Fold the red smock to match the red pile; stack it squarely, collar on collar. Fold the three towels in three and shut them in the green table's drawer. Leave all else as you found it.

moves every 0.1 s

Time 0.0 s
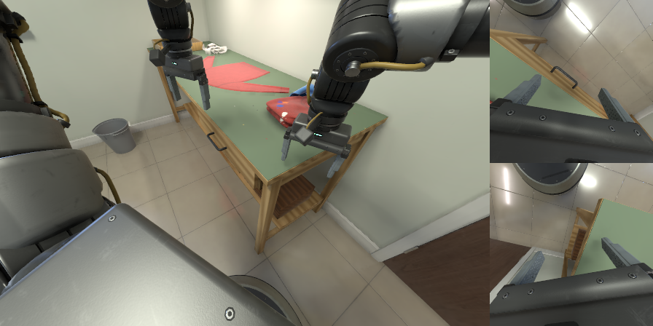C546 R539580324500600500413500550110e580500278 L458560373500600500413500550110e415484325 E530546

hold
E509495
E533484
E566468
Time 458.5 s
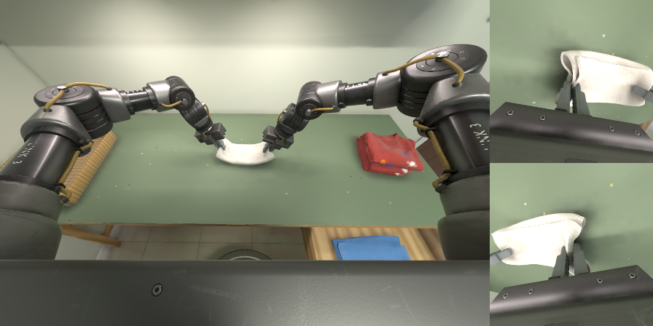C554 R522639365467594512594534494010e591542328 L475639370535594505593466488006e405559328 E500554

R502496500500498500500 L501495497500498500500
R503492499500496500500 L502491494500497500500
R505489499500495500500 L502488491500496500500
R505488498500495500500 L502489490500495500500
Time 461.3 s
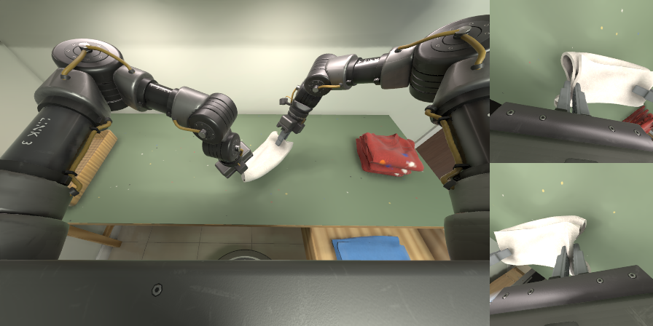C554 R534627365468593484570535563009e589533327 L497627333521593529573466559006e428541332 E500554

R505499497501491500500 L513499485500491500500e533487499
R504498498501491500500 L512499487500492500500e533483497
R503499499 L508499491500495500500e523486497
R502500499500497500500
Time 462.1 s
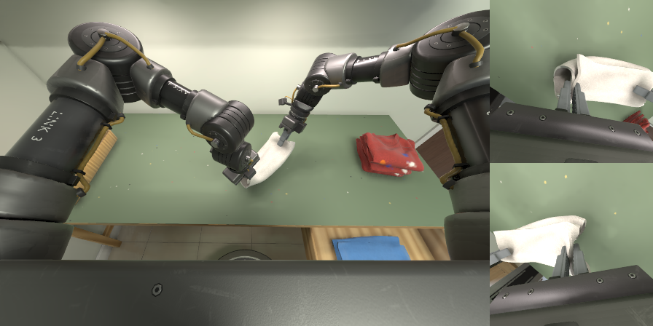C554 R536626364470594481563534569009e588532327 L501627328518594530568466565006e440536331 E500554

hold
R501500500
hold
R500501500
hold
R500500500
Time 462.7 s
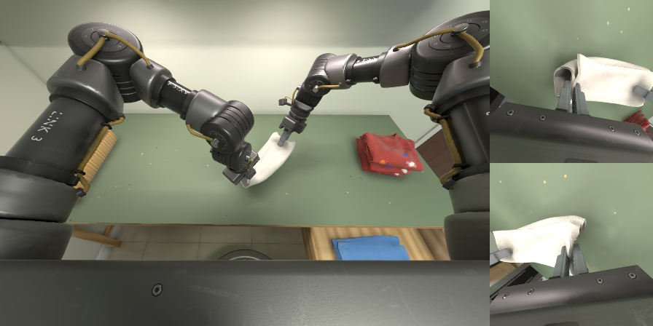C554 R536627364470593481563534569009e588532327 L501627328518594530568466565006e440536331 E500554

hold
B500500499
B500500493
B500500484
B500500475
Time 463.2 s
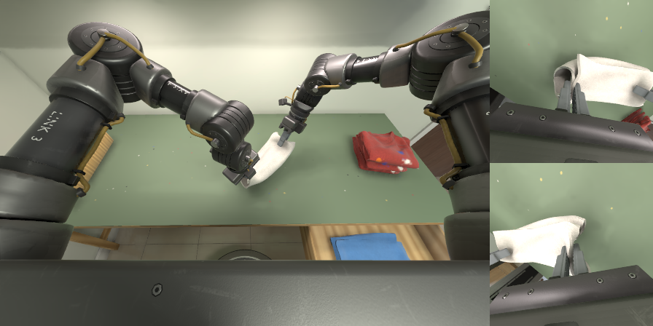C554 R536627364470594481563534569009e587532328 L502627328518594530567466565006e439536331 E500554

R502500500 B500500467
B500500459
L501499500 B500500451
R501499499 B500500445
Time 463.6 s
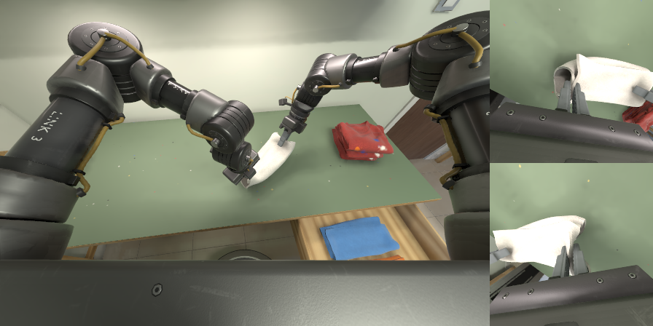C554 R536627364470593481563534570009e586532329 L502627328518594530567466566006e438536330 E500554

R502499499 B500500438
L501500499 B500500434
L501500499500501500500 B500500428
R500500500500501499500 B500500423
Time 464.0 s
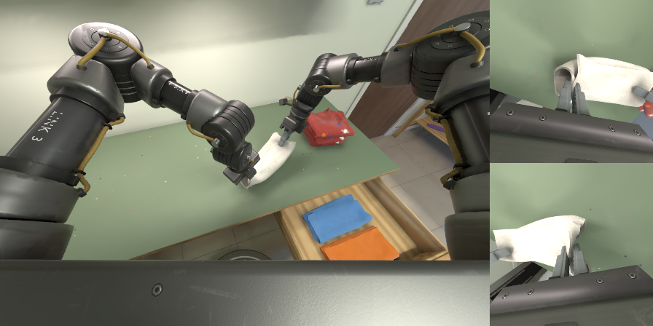C554 R536627364470593481563534570009e585532330 L502627328518594530568466565006e437536329 E500554

B500500420
B500500418
R501499499500501500500 B500500416
B500500416
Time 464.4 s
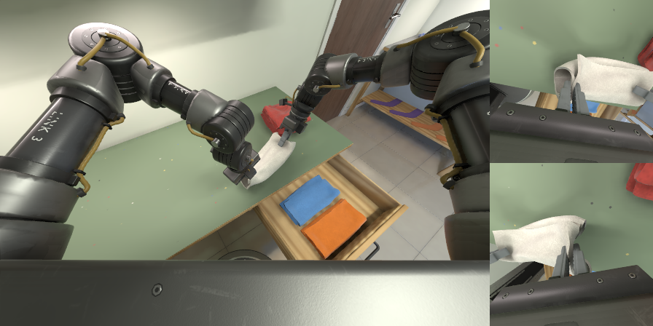C554 R536627364470594481563534570009e585532330 L502627328518594530568466565006e436536329 E500554

B500500416
B500500416
R500500500 L500499499500500500490 B500500419
B500500421
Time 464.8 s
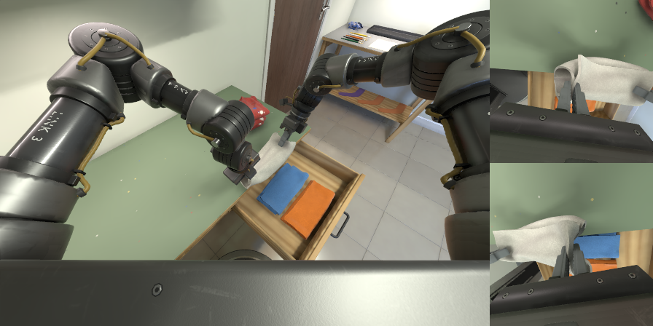C554 R536627364470594481563534570009e585532330 L502627328518594530567466566005e436536329 E500554

R500500500500501499500 B500500425
L499500500 B500500429
R499499500 B500500435
B500500440
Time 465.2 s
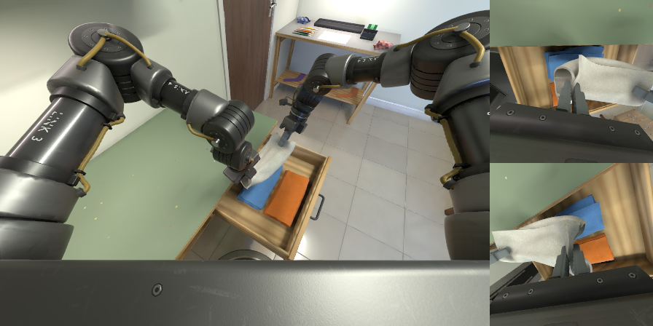C554 R536627364470594481564534569009e585532329 L502627329518594530567466566005e437536330 E500554

L498500499 B500500445
B500500453
B500500461
R499500500 B500500468
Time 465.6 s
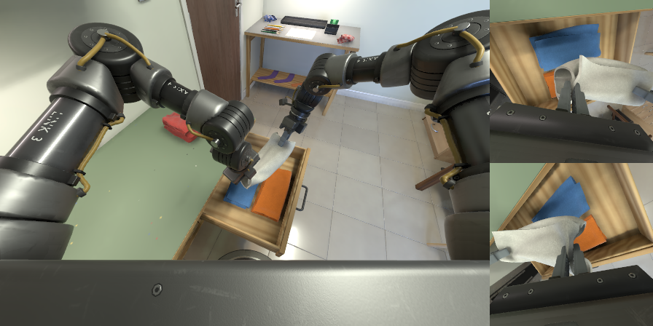C554 R536627364470594481564534569009e586532328 L501627329518594530567466566005e438536330 E500554

B500500476
R499500500 B500500485
R498499501 L498499500 B500500493
hold
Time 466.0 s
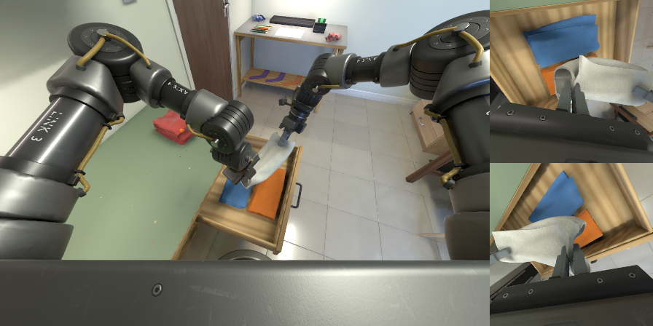C554 R536627364470594481564534569009e587532327 L501627329518594530567466566005e439536331 E500554

hold
R500500500 L500500499
hold
hold
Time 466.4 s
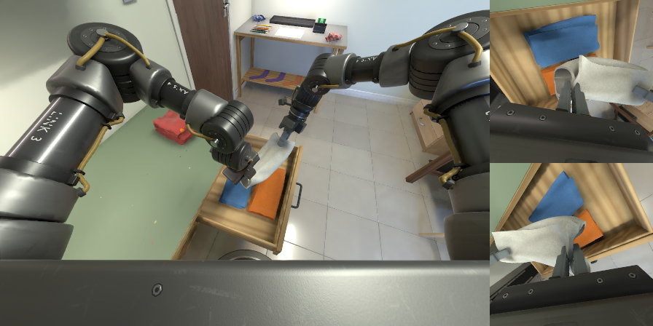C554 R536627364471594481564534569009e587532327 L501627328518594530567466566005e439536331 E500554

hold
hold
R499504498500497500500 L503504495500497500500
R498508497500494500500 L507508491500494500500
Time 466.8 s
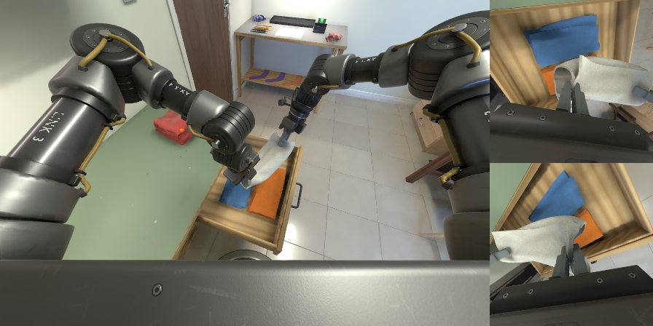C554 R536628364471594480562534571009e588532327 L502628327518594530565466567005e440536331 E500554

R498511496500492499500e492510504 L510511488500492500500e528500497
R498511496500492499500e492511504 L509511488500492500500e530494495
R497511495500492499500e492511504 L509511487500492500500e528496495
R497511495500492500500e491510503 L509511487500492500500e526503496
